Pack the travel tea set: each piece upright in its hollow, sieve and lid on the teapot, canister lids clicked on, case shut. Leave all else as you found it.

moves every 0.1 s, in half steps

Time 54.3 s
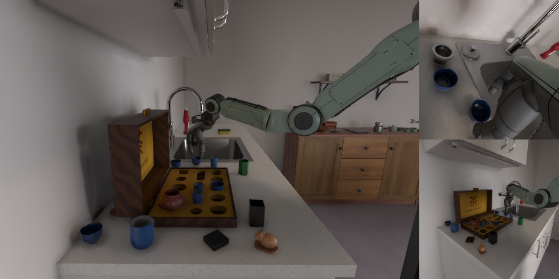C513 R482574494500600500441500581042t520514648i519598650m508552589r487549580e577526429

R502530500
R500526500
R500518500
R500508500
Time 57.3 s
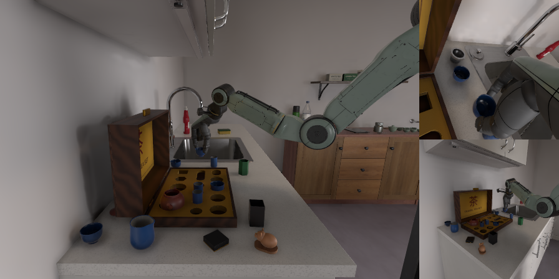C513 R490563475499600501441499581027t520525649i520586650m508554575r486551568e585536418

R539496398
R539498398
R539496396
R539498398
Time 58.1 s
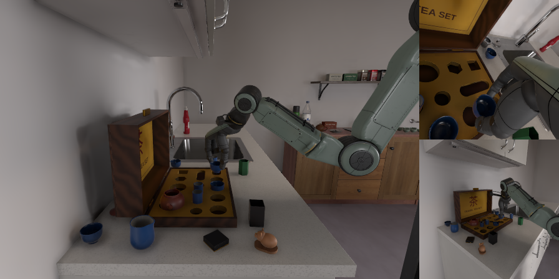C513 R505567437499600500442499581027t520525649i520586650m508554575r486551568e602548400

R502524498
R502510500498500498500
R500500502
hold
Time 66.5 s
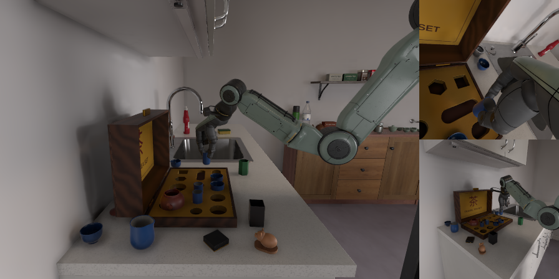C513 R495561447500600500442500581012t520535648i521578650m508554576r486552568e590542405

R475498396
R478512406
R481526421
R490536455
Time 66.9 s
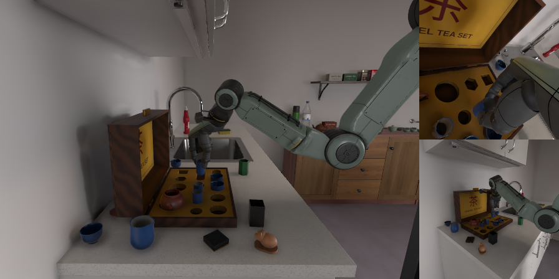C513 R490563426500600500442500581012t520535648i521578650m508554576r486552568e589542397

R497536484
R500522500
R502508502
hold
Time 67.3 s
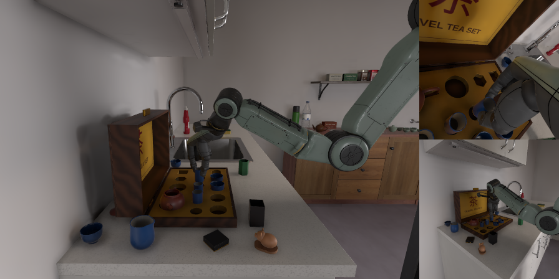C513 R489568424500600500442500581012t520535648i521578650m508554576r486552568e590543396

hold
R500508500498500502500
R500518502
R500522502
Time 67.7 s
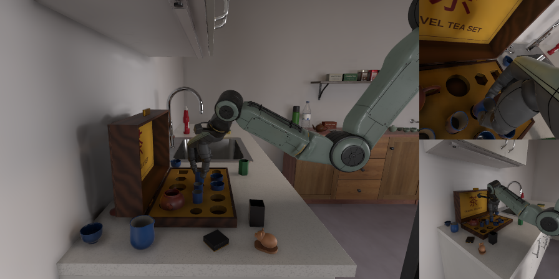C513 R490571424499600499442500581012t520535648i521578650m508554576r486552568e592544396

R498522500
R498522500
R500520500
R502512500
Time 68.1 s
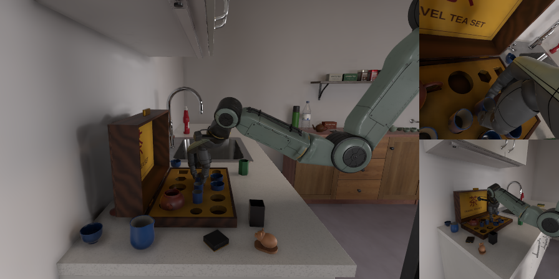C513 R489575424499600499442500581012t520535648i521578650m508554576r486552568e593544396

R502504500500500502500
hold
hold
Rt501506499i500494499
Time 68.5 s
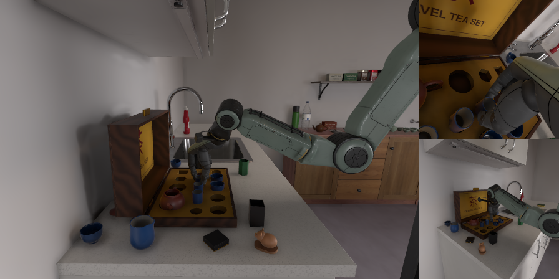C513 R489576424498600499442500581012t520535648i521578649m508554576r486552568e593545396

Rt500499500i500499500
R500500500i500501500
Rt500499500
Ri500501500
Rt500499500i500501500
Rt500495500i500505500m500500501r500500501
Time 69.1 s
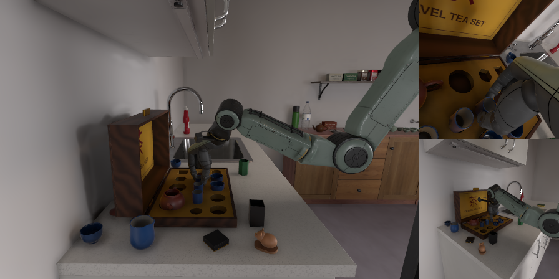C513 R489576424498600499442500581015t520533648i521580650m508554576r486552568e593545396

Rt500492500i499507500m500499506r500498505
Rt500494500i499505500m500498509r500497508
Rm500498509r500497508
R500490500m499500507r500499506
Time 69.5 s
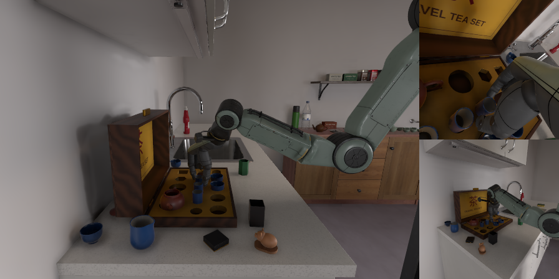C513 R489576424498600499442500581024t519526648i520586650m508552584r486549575e593545396

R500474500m499500505r500499504
R502462502500498500500t500496500i500504500
R506460505t500493500i499507500
R524468522500492498500r500500501
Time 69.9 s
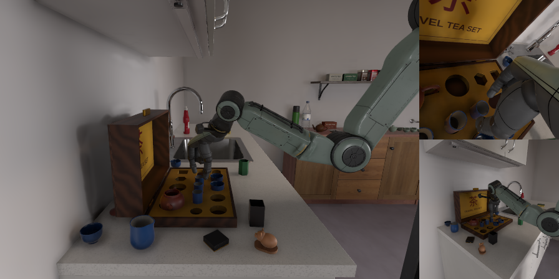C513 R490569425498600499441500581029t519523648i520590650m508552589r486548579e592544396

R548478546500482498500
R568486562500476500500i500501500
R576488570500474500500
R580488571502474500500
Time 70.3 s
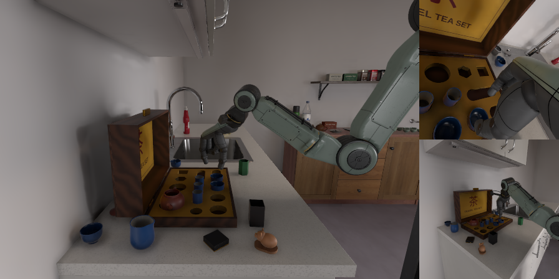C513 R503565437499600499428500570034t519519648i519593650m508552589r486548580e603548401

R578490572502474500500
R576490570500472498500
R578488572500472498500
R576490570500474498500
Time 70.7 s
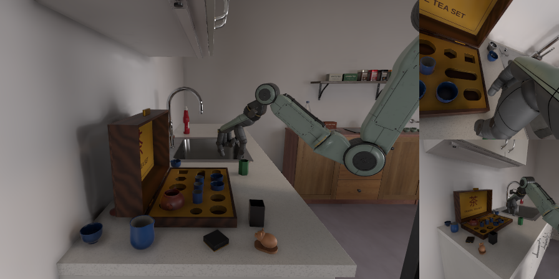C513 R521562453499600500415499553034t519519648i520593650m507552589r486548580e613551407

R572492566500476498500
R557502551502482498500
R533516529502490498500
R511520511
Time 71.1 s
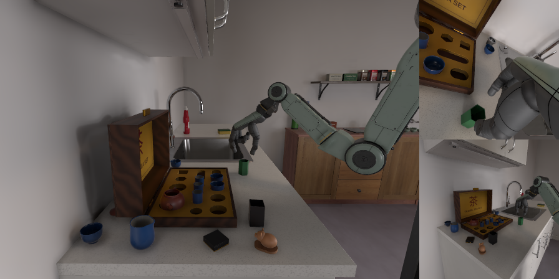C513 R533563465500600500409500541034t519519648i520593650m507552589r486548580e618552410

R502512502
R500504500500500500500
R500500500
hold
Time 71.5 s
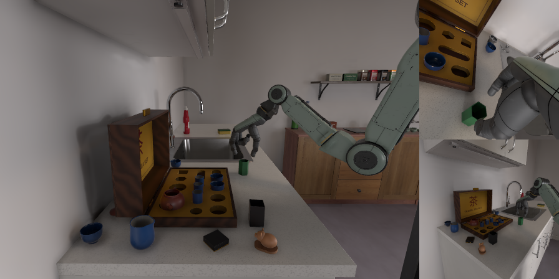C513 R534565465500600500408500540034t519519648i520593650m507552589r486548580e619552410

R500506500
R500520500
R500534500
R500542500
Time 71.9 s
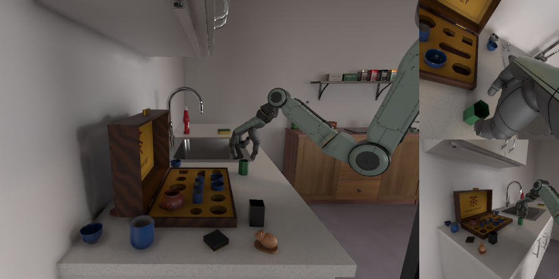C513 R534569465500600500408500540034t519519648i520593650m507552589r486548580e621552408

R500540500
R500530500
R500518500
hold
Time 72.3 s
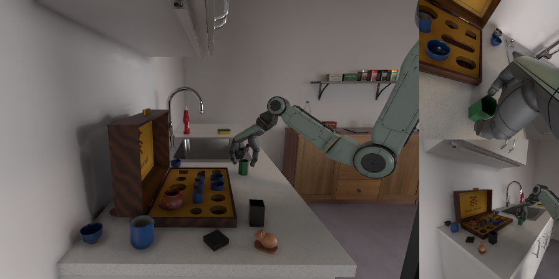C513 R533576465500600500408500540034t519519648i520593650m507552589r486548580e623553406

hold
Rt500502500i500499500
Rt500505500i500495500
Rt500509500i500492500
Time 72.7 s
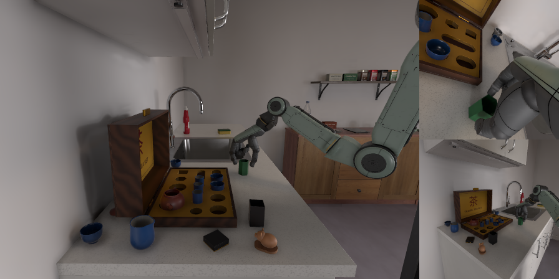C513 R533576465500600500408500540030t519522648i520591650m507552589r486548580e623553406

Rt500511500i500489500
Rt500510500i501489500
Rt500509500i501488500
Rt500498500i500499500
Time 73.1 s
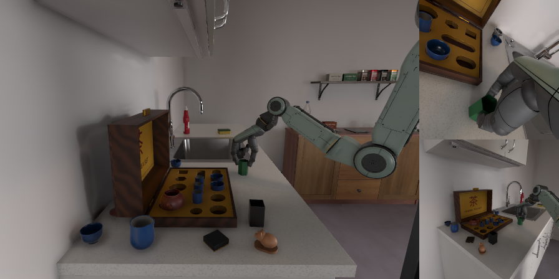C513 R533575465500600500408500540018t519530649i520582651m508552589r486548580e623553406

Rt501503499i501494498m500500499r500500499
Rt501510497i501489496m501500496r500500496
Rt502515496i502487496
Rm500500496r500500496
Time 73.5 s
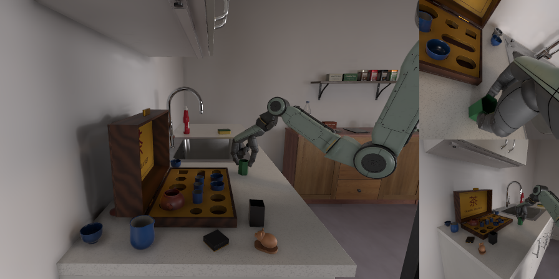C513 R533576465500600500408500540017t520530648i520581649m508552586r486548576e623553406

Rt501515497i502487497m500500496r500500497
Ri502486497m500500496r500500497
Rm500500496r500501497
Rm500500496r500501497
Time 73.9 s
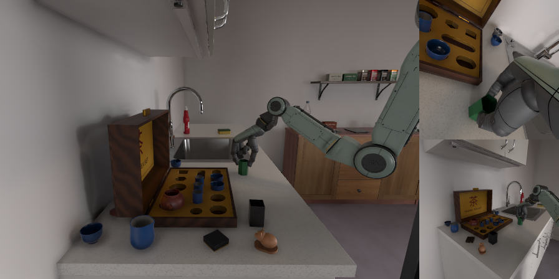C513 R533576465500600500408500540017t520531648i521581650m508552581r486549572e623553406

R500496500
R500482500m500500497r500501497
R498464500
R490444495m500501498r500501497
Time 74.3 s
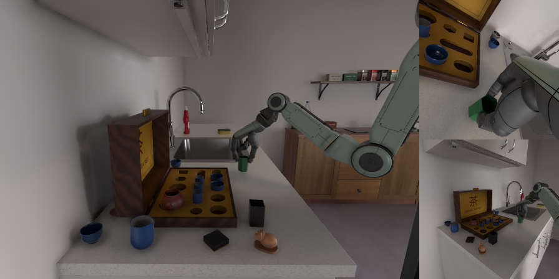C513 R533570465500600500408500540017t520531648i521581650m508552577r486550569e622553407

R473432488500502500500
R444446477500504500500m500502499r500502499
R419472467498504498500
R406488462498506498500
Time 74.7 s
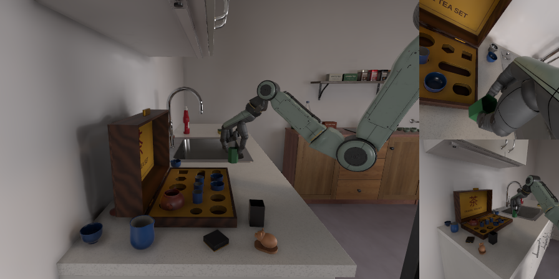C513 R519560459501600499410501543018t520531648i521581650m508554576r486552568e611550411

R404492460500506500500
R406492460500506502500
R408494460500506502500
R408494460500504502500
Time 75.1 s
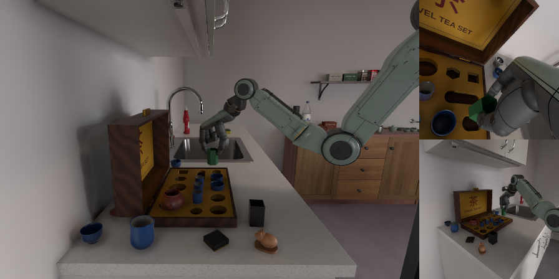C513 R499559450501600499412501547018t520531648i521581650m508554576r486552568e597545411

R406494462500504502500
R404494462500506500500
R408498462500506502500
R421514467500504502500
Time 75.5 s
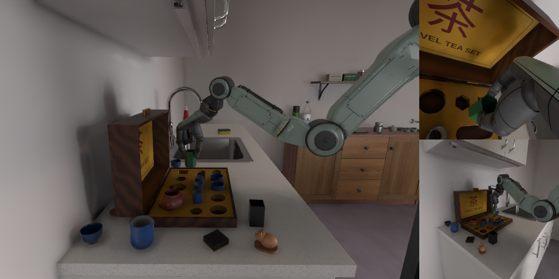C513 R478559442501600499414502550018t520531648i521581650m508554576r486552568e583537409

R437530473500504502500
R465536485
R488534497
R500522502
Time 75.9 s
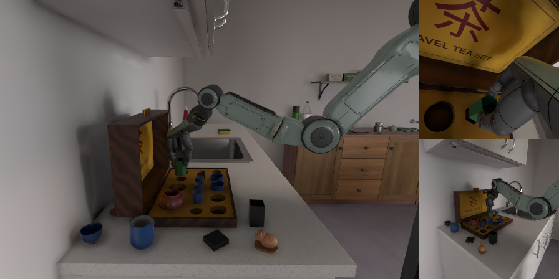C513 R471566439501600499414502552018t520531648i521581650m508554576r486552568e578534408

hold
hold
hold
R500508502
